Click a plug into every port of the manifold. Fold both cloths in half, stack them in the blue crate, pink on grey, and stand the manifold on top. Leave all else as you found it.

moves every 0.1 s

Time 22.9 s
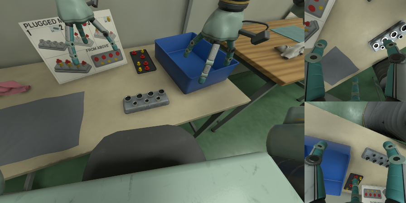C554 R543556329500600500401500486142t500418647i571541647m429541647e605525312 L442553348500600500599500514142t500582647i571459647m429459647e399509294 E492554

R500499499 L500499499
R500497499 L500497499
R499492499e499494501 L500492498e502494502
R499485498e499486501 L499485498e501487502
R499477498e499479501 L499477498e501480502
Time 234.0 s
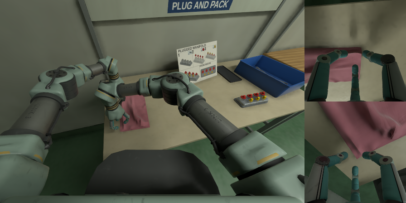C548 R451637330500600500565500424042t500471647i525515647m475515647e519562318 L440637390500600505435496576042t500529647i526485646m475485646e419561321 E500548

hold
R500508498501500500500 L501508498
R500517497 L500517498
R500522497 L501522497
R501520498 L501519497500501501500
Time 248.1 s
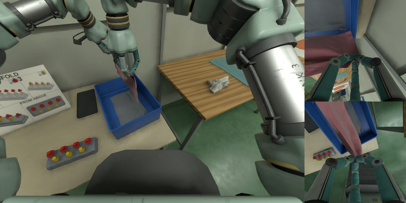C548 R475560340500600500587500451003t500489645i509504645m494503646e540509313 L443560393515587548412489546002t500508647i508494648m491494647e398524306 E500548

hold
hold
hold
hold
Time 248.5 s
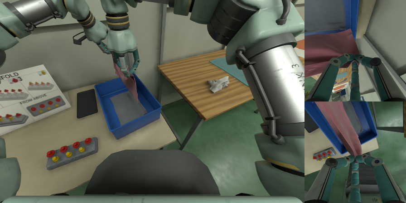C548 R475560340500600500587500451003t500489645i509504645m494503646e540509313 L443560393515587548412489546002t500508647i508494648m491494647e398524306 E500548

hold
hold
hold
hold
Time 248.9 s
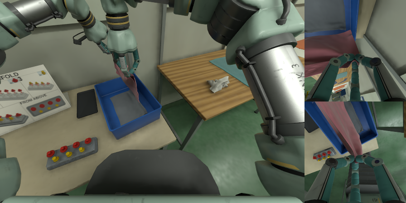C548 R475560340500600500587500451003t500489645i509504645m494503646e540509313 L443560393515587548412489546002t500508647i508494648m491494647e398524306 E500548

hold
hold
hold
hold
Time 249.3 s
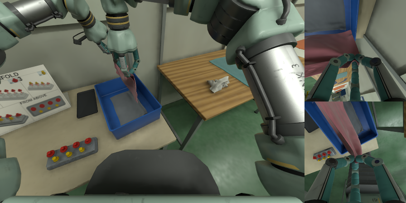C548 R475560340500600500587500451003t500489645i509504645m494503646e540509313 L443560393515587548412489546002t500508647i508494648m491494647e398524306 E500548

hold
hold
hold
hold
R508499509503500504500 L508499509505500499500
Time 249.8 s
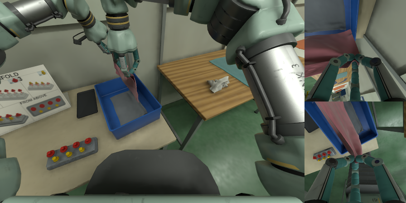C548 R475560340500600500587500452003t500489645i509504645m494503646e540509313 L443560393515587548412489546002t500508647i508494648m491494647e398524306 E500548

R516501519506501507500 L515502520509501498500
R524511528506501508500 L524512529511501497500
R527522530503501505500 L528522531510502498500
R526536525499501499500 L527536526506502499500
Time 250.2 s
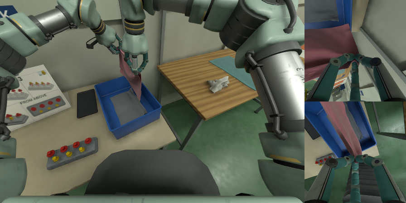C548 R483566351492599506586510451003t500489645i509504645m494503646e550514316 L451566404518580558413486547002t500508647i508494648m491495647e402530311 E500548

R523544518496500494500 L523544519500502501500
R520546512495500493500 L520545513496502502500
R520543510496500495500 L521542510495503504500
R522540510498500497500 L522539510494503505500
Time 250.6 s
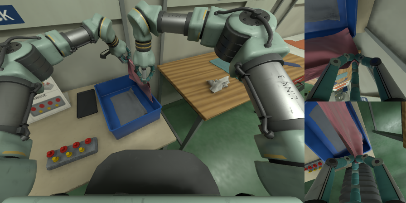C548 R491583356499600500587501450003t500489645i509504645m494503646e552523319 L459583410517583553415486550002t500508647i508494648m491495647e411538317 E500548

R521539509 L521539509493503506500
R510540503 L511539503491503508500
R496541495 L497540496489504510500
R484540488 L484538490489504511500
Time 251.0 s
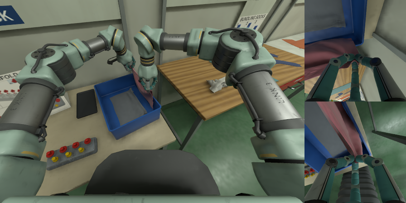C548 R492599357500600500587500451003t500489645i509504645m494503646e554532322 L461599411510590542419483556002t500508647i508494648m491495647e423544321 E500548

R477538485 L478537486489504511500
R474536483 L474535483490504511500
R473534483 L473533482491504510500
R472532482 L472532482492503508500
